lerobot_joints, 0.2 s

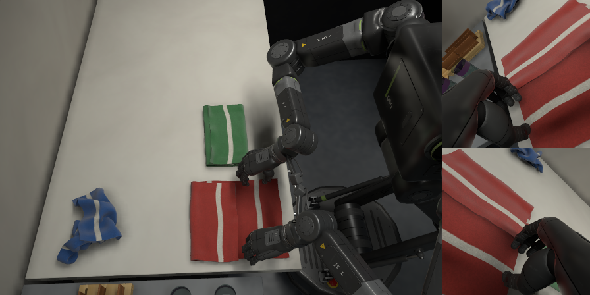R joints 60 16 -88 110 21 -95 90, 403 21 848, 2 0 -100, 100 -1 2, 38, tips 15 20 124, 21 73 125, 4 73 125, -13 74 121, -28 76 109. L joints 56 62 -84 127 24 -67 77, 401 225 848, 2 0 -100, -100 1 -2, 38, tips 15 -20 124, 21 -73 125, 4 -73 125, -12 -73 121, -27 -76 109. Torso joints 319. Base. Camera 483 540 1833, 2 -55 -84, -100 3 -4
{"right_j1.pos": 59.5, "right_j2.pos": 16.4, "right_j3.pos": -87.8, "right_j4.pos": 110.4, "right_j5.pos": 20.6, "right_j6.pos": -94.9, "right_j7.pos": 89.8, "right_grip.pos": 39, "right_thumb_x.pos": 15.0, "right_thumb_y.pos": 20.2, "right_thumb_z.pos": 124.3, "right_index_x.pos": 21.0, "right_index_y.pos": 72.9, "right_index_z.pos": 125.1, "right_middle_x.pos": 3.9, "right_middle_y.pos": 73.1, "right_middle_z.pos": 125.4, "right_ring_x.pos": -12.9, "right_ring_y.pos": 73.7, "right_ring_z.pos": 121.5, "right_little_x.pos": -28.1, "right_little_y.pos": 75.6, "right_little_z.pos": 109.2, "left_j1.pos": 56.0, "left_j2.pos": 62.2, "left_j3.pos": -83.7, "left_j4.pos": 127.0, "left_j5.pos": 24.0, "left_j6.pos": -67.3, "left_j7.pos": 76.7, "left_grip.pos": 39, "left_thumb_x.pos": 15.2, "left_thumb_y.pos": -20.1, "left_thumb_z.pos": 124.2, "left_index_x.pos": 21.0, "left_index_y.pos": -72.9, "left_index_z.pos": 125.1, "left_middle_x.pos": 3.9, "left_middle_y.pos": -73.1, "left_middle_z.pos": 125.4, "left_ring_x.pos": -12.2, "left_ring_y.pos": -73.3, "left_ring_z.pos": 121.4, "left_little_x.pos": -27.4, "left_little_y.pos": -75.6, "left_little_z.pos": 109.4, "t1.pos": 319.2, "forward.pos": 0.0, "left.pos": 0.0, "turn_left.pos": 0.0}

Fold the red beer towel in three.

{"right_j1.pos": 57.8, "right_j2.pos": 16.1, "right_j3.pos": -88.9, "right_j4.pos": 113.3, "right_j5.pos": 18.9, "right_j6.pos": -97.7, "right_j7.pos": 91.6, "right_grip.pos": 40, "right_thumb_x.pos": 14.8, "right_thumb_y.pos": 20.0, "right_thumb_z.pos": 124.2, "right_index_x.pos": 21.1, "right_index_y.pos": 73.1, "right_index_z.pos": 125.2, "right_middle_x.pos": 3.8, "right_middle_y.pos": 73.0, "right_middle_z.pos": 125.4, "right_ring_x.pos": -12.9, "right_ring_y.pos": 73.7, "right_ring_z.pos": 121.4, "right_little_x.pos": -28.0, "right_little_y.pos": 75.6, "right_little_z.pos": 109.1, "left_j1.pos": 53.4, "left_j2.pos": 63.9, "left_j3.pos": -84.3, "left_j4.pos": 130.5, "left_j5.pos": 20.2, "left_j6.pos": -68.4, "left_j7.pos": 79.1, "left_grip.pos": 39, "left_thumb_x.pos": 15.1, "left_thumb_y.pos": -20.1, "left_thumb_z.pos": 124.3, "left_index_x.pos": 21.0, "left_index_y.pos": -73.1, "left_index_z.pos": 125.1, "left_middle_x.pos": 4.4, "left_middle_y.pos": -73.1, "left_middle_z.pos": 125.3, "left_ring_x.pos": -13.0, "left_ring_y.pos": -73.4, "left_ring_z.pos": 122.1, "left_little_x.pos": -27.9, "left_little_y.pos": -75.1, "left_little_z.pos": 109.0, "t1.pos": 319.2, "forward.pos": 0.0, "left.pos": 0.0, "turn_left.pos": 0.0}
